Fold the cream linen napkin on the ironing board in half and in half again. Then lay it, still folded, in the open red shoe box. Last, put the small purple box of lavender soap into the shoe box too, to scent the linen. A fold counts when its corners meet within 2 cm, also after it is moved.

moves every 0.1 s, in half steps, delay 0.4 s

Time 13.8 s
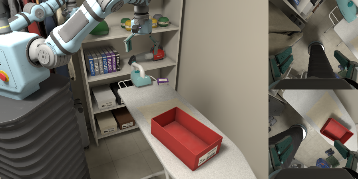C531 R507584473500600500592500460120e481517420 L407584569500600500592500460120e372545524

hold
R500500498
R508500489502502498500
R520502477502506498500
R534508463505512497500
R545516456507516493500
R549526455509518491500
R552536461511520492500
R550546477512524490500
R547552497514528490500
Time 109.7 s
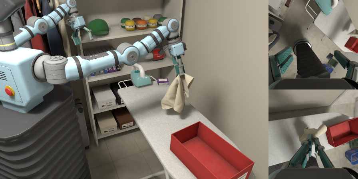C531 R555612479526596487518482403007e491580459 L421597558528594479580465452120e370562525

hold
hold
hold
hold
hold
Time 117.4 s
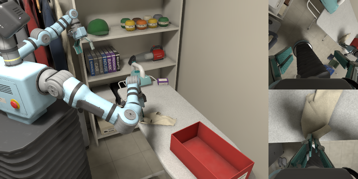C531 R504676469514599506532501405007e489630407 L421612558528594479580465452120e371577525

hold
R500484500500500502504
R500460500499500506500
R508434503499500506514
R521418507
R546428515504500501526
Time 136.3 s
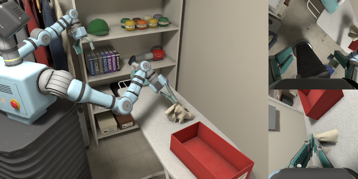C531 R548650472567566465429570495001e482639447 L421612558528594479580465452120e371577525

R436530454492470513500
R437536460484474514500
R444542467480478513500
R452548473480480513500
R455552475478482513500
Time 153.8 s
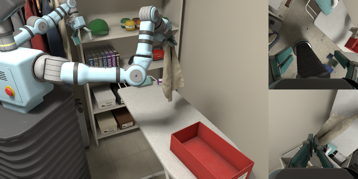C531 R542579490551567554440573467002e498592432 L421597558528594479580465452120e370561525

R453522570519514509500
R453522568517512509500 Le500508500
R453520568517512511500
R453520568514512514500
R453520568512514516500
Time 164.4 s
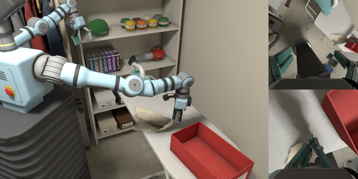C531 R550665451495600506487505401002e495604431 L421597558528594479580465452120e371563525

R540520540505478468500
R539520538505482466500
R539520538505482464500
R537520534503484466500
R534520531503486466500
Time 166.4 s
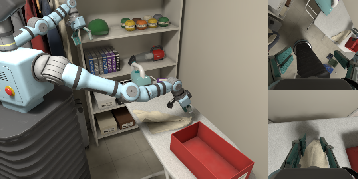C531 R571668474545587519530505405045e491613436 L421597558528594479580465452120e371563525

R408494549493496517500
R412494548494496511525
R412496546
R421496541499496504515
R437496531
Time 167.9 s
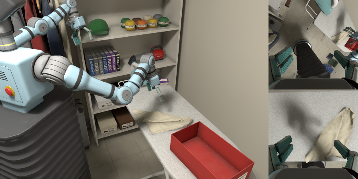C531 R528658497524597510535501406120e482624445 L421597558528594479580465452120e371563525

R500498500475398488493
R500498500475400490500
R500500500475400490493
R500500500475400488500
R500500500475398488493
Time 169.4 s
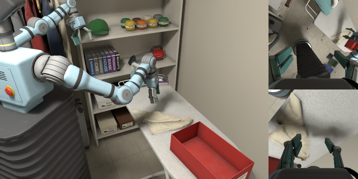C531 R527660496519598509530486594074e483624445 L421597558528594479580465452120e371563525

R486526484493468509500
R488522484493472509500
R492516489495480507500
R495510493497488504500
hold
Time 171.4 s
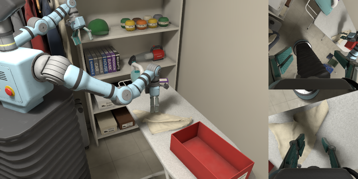C531 R523672488500600500487500599055e483624445 L421597558528594479580465452120e371563525

R534510503496528489500
R530510502496526489500
R522512503497518491500
R514516502499510494500
R508520501
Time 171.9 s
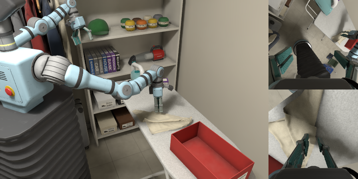C531 R532675489508600494512505599029e483621451 L421597558528594479580465452120e371563525

R502522500500500498497
R500514498496500499500
R499506494494500501492
R497502491492500501500
R497502491492500501481
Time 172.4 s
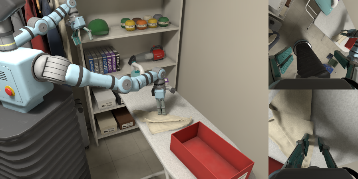C531 R536679489512599491524506597029e482616457 L421597558528594479580465452120e371563525

R498502490
R498502490
R499504492502500500500
R499504496504500499500
hold
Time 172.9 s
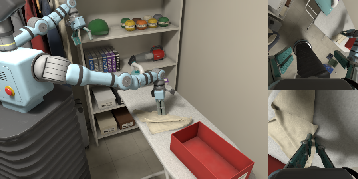C531 R536681488511598486523511597010e482613460 L421597558528594479580465452120e371563525

hold
R500502498
R500500500
R503486505502500500500
R506468511504500501500
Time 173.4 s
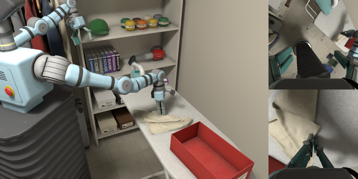C531 R535681486512598487524510597001e482617457 L421597558528593479580465452120e371563525

R508462513504500501500
R506464513504500501500
R503478509
hold
hold
hold
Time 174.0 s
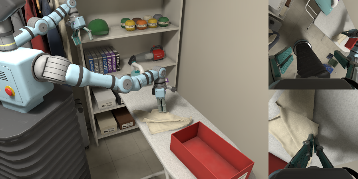C531 R537676488511599489523508597001e483615457 L421597558528594479580465452120e371563525

R507492509505506495500
R513482522508514489500
R517474533512518486500
R520472539517520482500
R524474542521522483500
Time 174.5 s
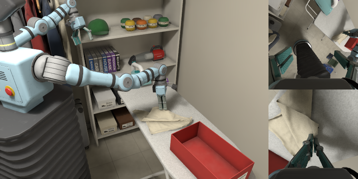C531 R537673489511599490523507597001e484613458 L421597558528594479580465452120e371563525

R526480540522524485500
R525486536522524489500
R523490534521522493500
R518492527517516494500
R511494518511510496500
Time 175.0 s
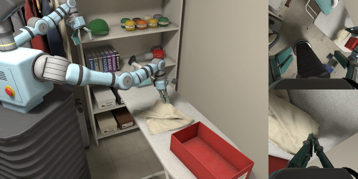C531 R542667498523597499539491592001e483613460 L421597558528594479580465452120e371563525

R505496509506506499500
hold
R500500498
hold
hold
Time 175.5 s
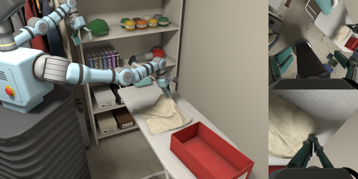C531 R547664506530595510553475581001e483609462 L421597558528594479580465452120e371563525

hold
R505496505503504496500
R510494512509508491500
R515490518514510488500
R519490521516512486500
R521488521518514489500
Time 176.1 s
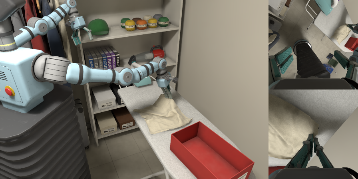C531 R548664506529595511554474580001e484608462 L421597558528594479580465452120e371563525

R519490519518512489500
R514492514514508490500
R509496509509506493500
R503498505
R502498502
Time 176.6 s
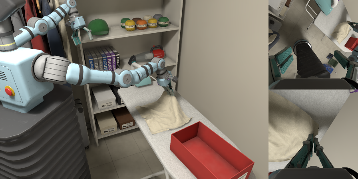C531 R551662510539591517558462572001e483611462 L421597558528594479580465452120e371563525

hold
hold
hold
R488496496501506506500
R475492492502510512500
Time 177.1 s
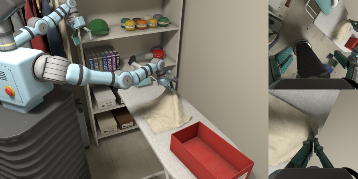C531 R554661513545587522560452565001e483612461 L421597558528594479580465452120e371563525

R462490484501516518500
R452486481499522522500
R446486480498526524500
R444488480496528524500
R444494480497528522500
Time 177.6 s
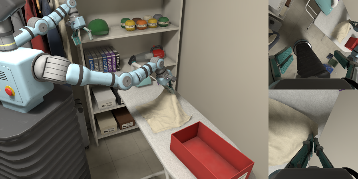C531 R551660512541589521565455561001e483613460 L421597558528594479580465452120e371563525

R444500482497526520500
R446512480495518518500
R444522480494508515500
R446530480492502511500
R450536482493502509500
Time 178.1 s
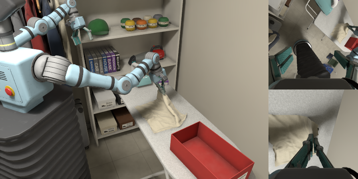C531 R538657507529595513584468545001e482617457 L421597558528594479580465452120e371563525

R452538483495502509500
R452538483495502507500
R460532484
R468526487
R481514493
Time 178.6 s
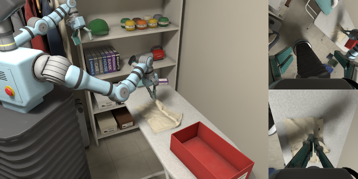C531 R523664502519598506590480539001e478625453 L421597558528594479580465452120e371563525

R492504497
R498500500500502502500
R500500500
hold
hold
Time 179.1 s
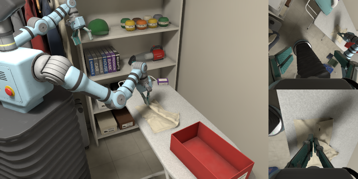C531 R515670499517598504591483539001e475632448 L421597558528594479580465452120e371563525

hold
R487512494505498497500
R473526488507496491500
R466534483508494489500
R464536483508494489500
R468532487
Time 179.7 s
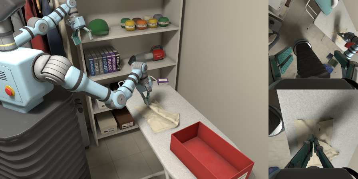C531 R515671499517598504591483538001e475632448 L421597558528594479580465452120e371563525

R477524493502498498511
R488510496
R496498497500500502517
R500494500
R500492500500500500510
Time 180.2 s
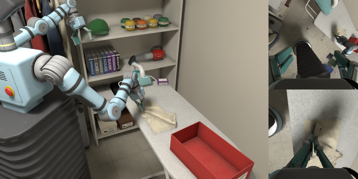C531 R507678495525596511587472540001e468640437 L421597558528594479580465452120e371563525

R500492500
R498494498
R485496494
R472494488
R470482485
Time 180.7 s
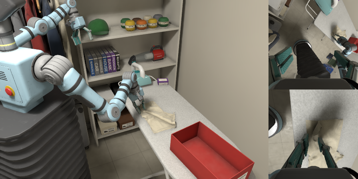C531 R505679495525596511587472540030e468641435 L421597558528594479580465452120e371563525

R475468488500500500515
R494460497502500500500
R513458506504500501533
R527462512504500499500
R532468515505500497530
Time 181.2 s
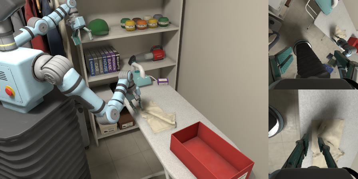C531 R500675492526596512587472540030e467642433 L421597558528594479580465452120e371563525

R532472517
R528478514500500498516
R521482509
R513488506
hold
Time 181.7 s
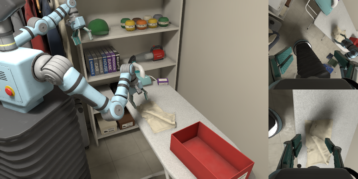C531 R504666494527595515587469539074e472638434 L421597558528594479580465452120e371563525

hold
hold
R503504507499500504489
R508510515495500509467
R513516524492500513500
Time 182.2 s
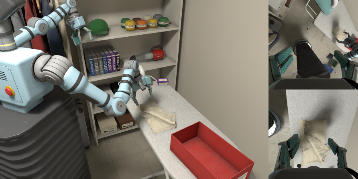C531 R509662497528595515586469540090e475635438 L421597558528594479580465452120e371563525

R516522531492500515462
R519524535493500517500
R519524537493500517464
R519522535493500517500
R517522533492500515473
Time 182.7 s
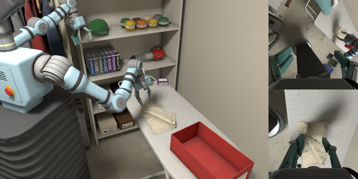C531 R511665500520597511588477541054e475633444 L421597558528594479580465452120e371563525

R512522526492500511500
R507526519493500509500
R502530512
R497534506
R488530496500500498500
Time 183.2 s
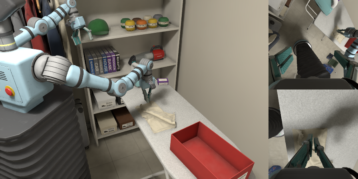C531 R516671509504600504591495542005e476622461 L421597558528594479580465452120e371563525

R479520491
R473510488
R470504485
R468500485
R468500485
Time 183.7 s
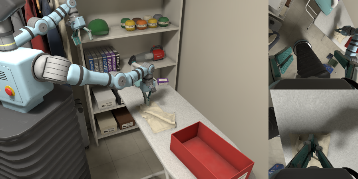C531 R516680511499600500591501542000e475616467 L421597559528594479580465452120e371563525

R468500485
R468500483
R468502483
R470500485
R472492488501500504500
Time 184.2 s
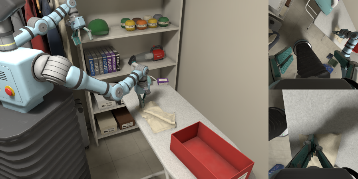C531 R507681507501600500591499542000e471628460 L421597558528593479580465452120e371563525

R477484489503500505500
R485474490505500507500
R495468495507500509510
R503474496505500507500
R511482496504500503528
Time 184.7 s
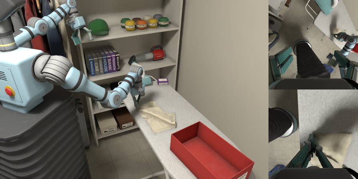C531 R499679503500600501591500542000e468635453 L421597558528593479580465452120e371563525

R517484494502500498500
R522482491503500496524
R522478489505500497500
R524478489505500497533
R526478490505500497500
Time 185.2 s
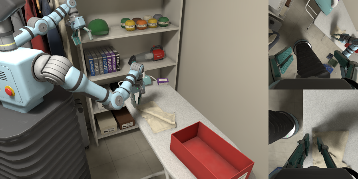C531 R499674502496600506591501542024e472634449 L421597558528594479580465452120e371563525

R526480492505500495528
R522482491
R517484492503500496513
R513488494
R509492497502500498500
